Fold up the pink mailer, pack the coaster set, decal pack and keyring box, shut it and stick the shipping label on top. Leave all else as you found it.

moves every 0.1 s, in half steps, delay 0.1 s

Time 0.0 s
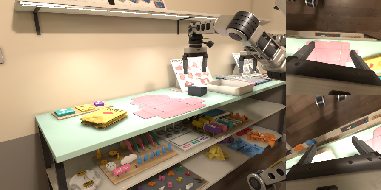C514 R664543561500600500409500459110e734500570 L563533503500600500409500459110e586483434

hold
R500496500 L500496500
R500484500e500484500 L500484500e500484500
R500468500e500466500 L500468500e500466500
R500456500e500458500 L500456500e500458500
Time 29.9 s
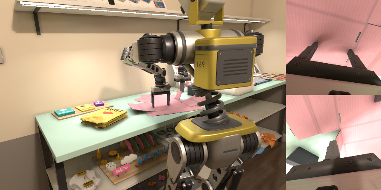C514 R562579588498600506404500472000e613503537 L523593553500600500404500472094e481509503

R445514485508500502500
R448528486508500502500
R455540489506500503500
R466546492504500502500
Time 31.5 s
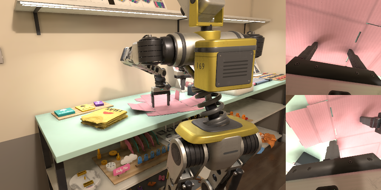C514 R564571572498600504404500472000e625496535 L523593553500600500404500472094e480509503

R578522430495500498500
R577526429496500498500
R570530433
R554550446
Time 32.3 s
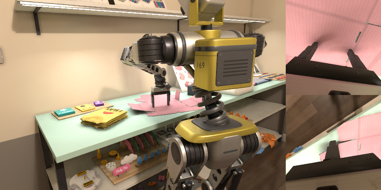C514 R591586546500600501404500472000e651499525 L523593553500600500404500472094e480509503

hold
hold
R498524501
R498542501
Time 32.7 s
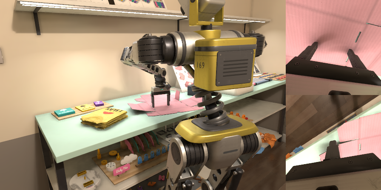C514 R591587546500600501404500472000e651499525 L523593553500600500404500472094e480509503

R498540501
R497528502
R490516499
R484506495
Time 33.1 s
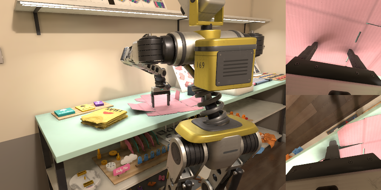C514 R590593546500600501404501472000e649503526 L523593553500600500404500472094e480509503

R480502497
R486496499
R496486500
R493476499
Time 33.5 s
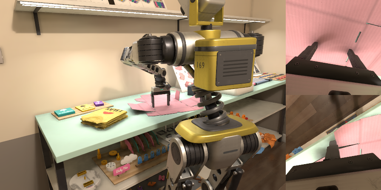C514 R588593546501600501404501472000e648503527 L523593553500600500404500472094e480509503

R489468497
R484464495e498478501
R475464493
R467466491
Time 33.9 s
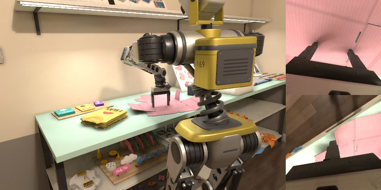C514 R586585545501600501404501472000e648500527 L523593554500600500404500473094e480509503

R457474490
R449482487
R443490484
R443498484
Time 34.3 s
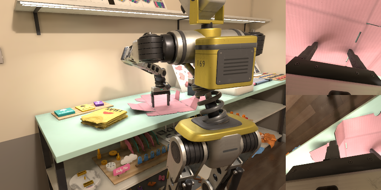C514 R578579542500600501404501472000e644497529 L523593554500600501404500473094e481509503

R444504486e449502520
R444514486e446506519 L499520498
R447528488e445516517
R455540489e452520516
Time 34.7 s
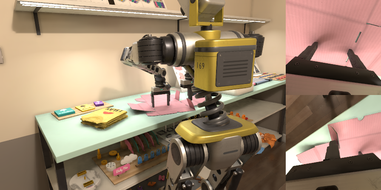C514 R565581539500600501404500472000e633498534 L523593554500600500404500473094e480509503

R467546491
R479546496
R488538500
R497520502 L499514498
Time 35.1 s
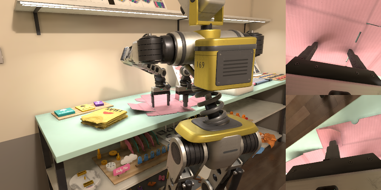C514 R559591537500600501404500472000e624503536 L523593554500600500404500473094e480509503

R504476507 L500478500
R504438516498500501519 L492440502498500501473
R489424534 L461432513500498500500
R471442554500498500540e477472504 L430456519500498500460
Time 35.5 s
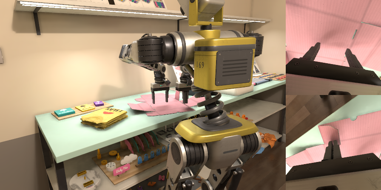C514 R559582540499600500404500472017e625501536 L521585554500600500404500473067e479505503

R459482569500498500540e454494508 L408480525500500500467
R460518576500500500540e445518508 L400488527500500500468
R467542567500502500535 L400492527
R473552557502500499512 L402498526500500500495
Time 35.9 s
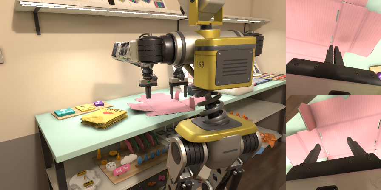C514 R550580555500600500404500472094e617500537 L501580560500600500404500472004e470502499

R483558535 L409524522e489516493
R494558513 L422546517
R499548503 L455534510
R500534500 L486512503
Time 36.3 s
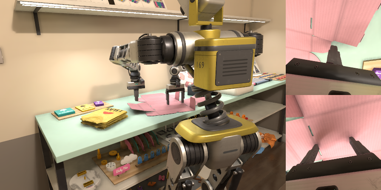C514 R547592561500600500404500472095e609508537 L482586564500600500404500472000e467507497

R502524499
L499502503
hold
hold
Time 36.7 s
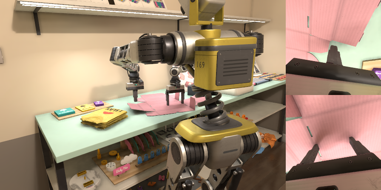C514 R547593561500600501404500472095e609509537 L481586564500600500404500472000e467508497

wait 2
L500504504
hold
L500504504
hold
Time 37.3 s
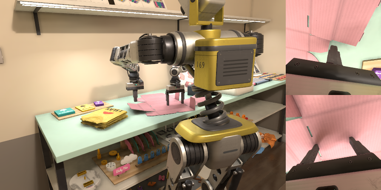C514 R547593561500600501404500472095e609509537 L481586564500600500404500472000e468508497

L502502503
hold
L500512504
L497532506500502500500
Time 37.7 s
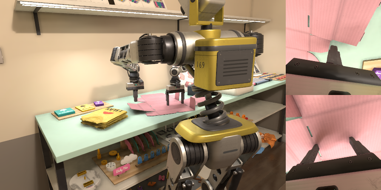C514 R547593561500600501404500472095e609509537 L482586564500600500404500472000e468508498

L497542506
R502522499 L498534505500502500500
L506522506
L513512506
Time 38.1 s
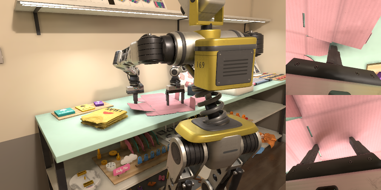C514 R547593561500600501404500472095e609509537 L481593565500600500404500474000e471513498

L513502506
L512496505
L512488505499500498500
L515480505
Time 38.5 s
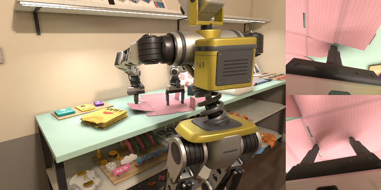C514 R547593561500600501404500472095e609509537 L482593566499600500404499473000e473514499

L517474506
L520468507
L528466509
L535466510503502498500
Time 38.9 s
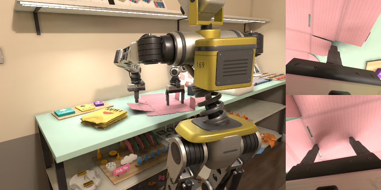C514 R547593561500600501404500472095e609509537 L484587566499600500404499473000e472510499

L544470512506502499500e502472503
L552478514506500499500e510480506
Re496506500 L557488516506500499500e521490509
L557496516506500499500e521494509
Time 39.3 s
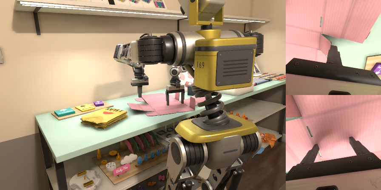C514 R547593561500600501404500472095e609510537 L491579568498600504404499473000e473505500

L551498517507500501500e523496508
L556508517507500501500e532500512
L557520518507500501500
L550534515508500502500
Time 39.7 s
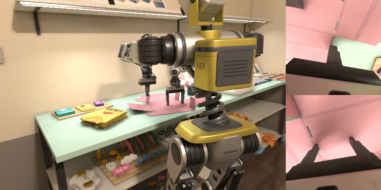C514 R547593561500600501404500472095e609509537 L503579571497600509404500473000e479504503

L539544512506500503500
L527548510503500501500
L516544507
L507534505
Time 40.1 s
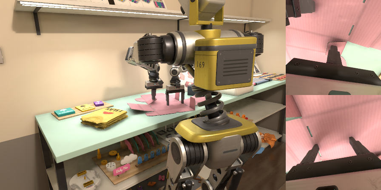C514 R547593561500600501404500472095e608509537 L512587574496599513404500473000e487510505

L499506503
L490462499499500498500
L481428499
L476416502500500500500e465440495
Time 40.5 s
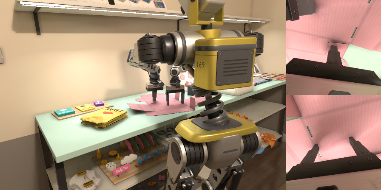C514 R547593561500600501404500472095e608509537 L513587574496599513404500473000e487510504

L462432501503500501500
L443462500505500502500
L445486501505500502500
L471496502
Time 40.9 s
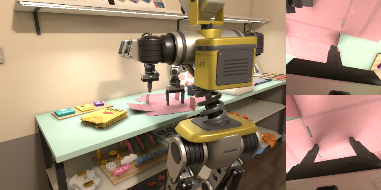C514 R547593561500600501404500472095e608509537 L504573573496599516404500473000e477500502

L497502502
hold
hold
L497502502
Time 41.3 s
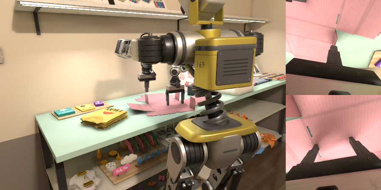C514 R547593561500600501404500472095e608509537 L501572573495598517404500473000e474499501

L499504503498500501515
L500518504497500499500
L502536503496502498515
L500544504495502498500
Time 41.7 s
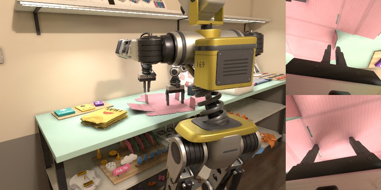C514 R547593561500600501404500472095e608509537 L501573573495599516404500473015e475500501

L500544504
L500528504
L499510503500500500470
hold
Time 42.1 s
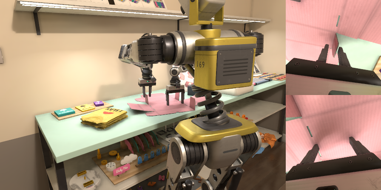C514 R547593561500600501404500472095e608509537 L501581574496599514403500474030e478506502

hold
hold
hold
L501500497515500505500
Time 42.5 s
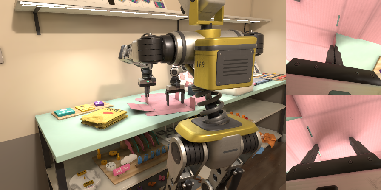C514 R547593561500600501404500472095e608509537 L501581574496599514403500474002e478506502

L504494491533500509500e449458483
L504494486544500512500
L506496483548500512500
L506498478551502513500
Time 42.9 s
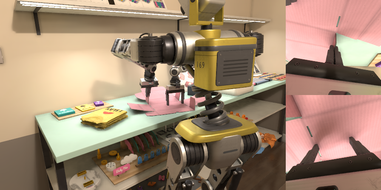C514 R547593561500600501404500472095e608509537 L502579571488591539404499473002e470499499

L507502475551502513500
L507506475549502514500e474540487
Re499514498 L508508477548502512500e480564489
L508508482539502508500
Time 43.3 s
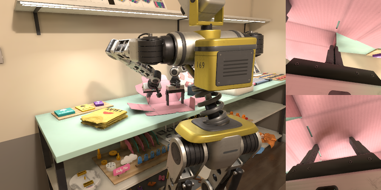C514 R547593561500600501404500473095e608509537 L503578565480566572404499474002e464499496

L507508492518500504500
L504506500503500501528
hold
hold
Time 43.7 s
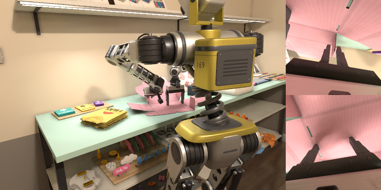C514 R547593561500600501404500473095e609509537 L504579563478556580404500474030e463506495

hold
L499490489497500499500
L503462464494500497500
Re499512498 L498454448484500495489e471450482
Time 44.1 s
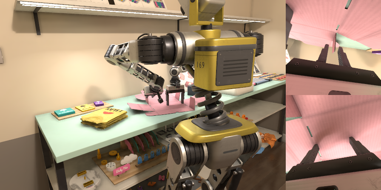C514 R547593561500600501404500473095e609509537 L505577561479557579403500474030e462506494

L485478446466500492500e467442475
L475498448452500488489
L473502449446500487500
L475502448446500487490
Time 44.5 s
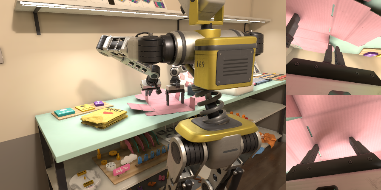C514 R547593561500600501404500473095e609509536 L501572548484578561403500474010e455495489

L475504443448500486500
L476512433448500486500
L477526419449500487500e478494473
Re497506499 L482546416454498487500e483512482
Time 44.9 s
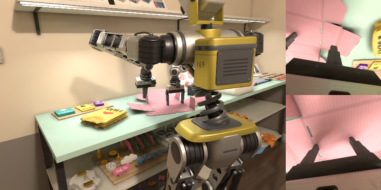C514 R547593561500600501404500473095e609509536 L496573534493596527403500475000e449488482

L487570429459498489500e491532496
L491568452468500493500
L497536479
hold
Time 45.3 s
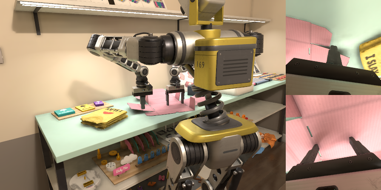C514 R547593561500600501404500473095e608509537 L494586520500600501403500474000e446493480

L498502501
hold
L499512503
L498530505
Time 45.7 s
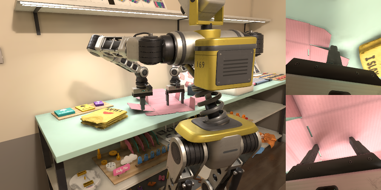C514 R547593561500600501404500473095e608509537 L493586520500600501403500474000e446494480

L498540505
L499536503
L504522502e502522503
L512510505e503520505
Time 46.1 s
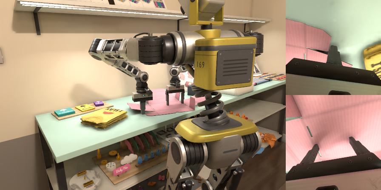C514 R547593561500600501404500473095e608509537 L494593520500600500403500474000e447498482

L516502507499500498500e505514504
L515498505
L510488506
L513478506
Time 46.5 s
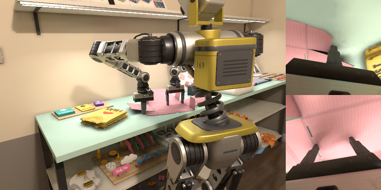C514 R547593561500600501404500472095e609509537 L495593520499600499403499474000e448501482

L516472507
L519466510
L525462511
L533462513
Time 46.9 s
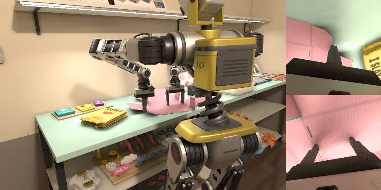C514 R547593561500600501404500472095e609509537 L496587521499600499403498474000e447498482

L541468516
L549476518
L555488519
L556496517e534494531
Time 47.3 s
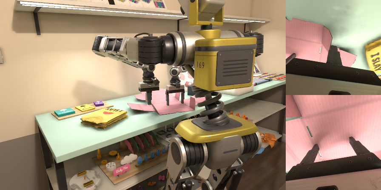C514 R547593561500600501404500472095e609509537 L505579523499600500403499474000e451495485

R502522495 L553498516
L556506517
L556520517
L550534515
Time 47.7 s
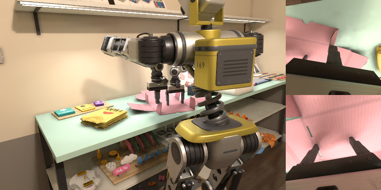C514 R547593561500600501404500472095e608509537 L517580527500600500403500474000e459495492

L539542512
L528546509
L517544506
L508534502
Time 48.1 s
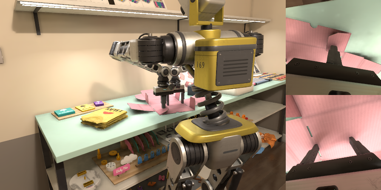C514 R547593561500600501404500472095e608509537 L525589529500600500403500474000e467502498

L498506501
L490468499e488472495
L485434497505500502500
L480422493514500504500
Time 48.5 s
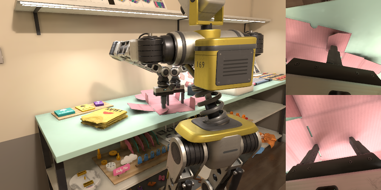C514 R547593561500600501404500472095e608509537 L524586529500600501403500474000e468501498

L475432489519500505500
L472448486527500508500
L469470486534500511512
L463492484536500511500
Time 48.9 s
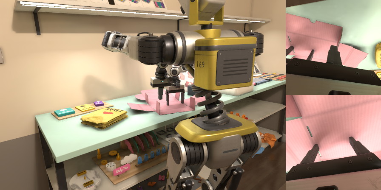C514 R547593561500600501404500472095e608509537 L519572525495598519403500474000e460490493

L472504486530500508500e482492485
L488504495515500503500e494496494
hold
hold
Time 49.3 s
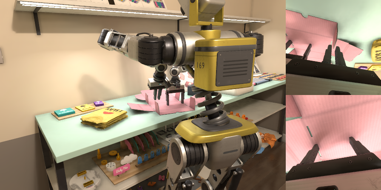C514 R547593561500600501404500472095e609509537 L514572523491593537403500474012e457488489

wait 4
L498502501
hold
L497502499
hold
hold
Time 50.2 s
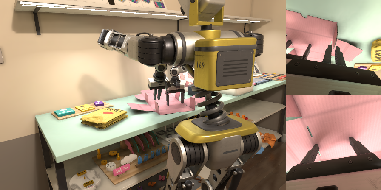C514 R547593561500600501404500472095e609509537 L514572523490593536403500474012e457488489

hold
L502520499520500507506
L502536495541500511512
L505538493548500512500
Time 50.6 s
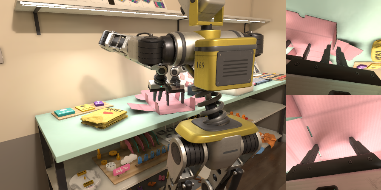C514 R547593561500600501404500472095e609509537 L514575522487588546403499474024e458489490

Re499510498 L507536492548500512506e540586530
L507536492548500512500e538608518
L507532492545500511500e529614502
L504518495529500507500e519572496
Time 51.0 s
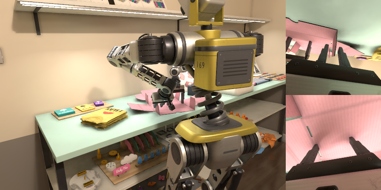C514 R547593561500600501404500472095e608509537 L515583520480564574404500474030e465508496

L502506499511500503470e508526498
hold
hold
hold
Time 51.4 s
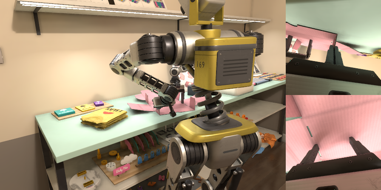C514 R547593561500600501404500472095e608509537 L516584519478557579404500474002e468518495

L500500504495500498500
L498494513475500493500
L497488520455500489500
L495486524445498485500e455424482
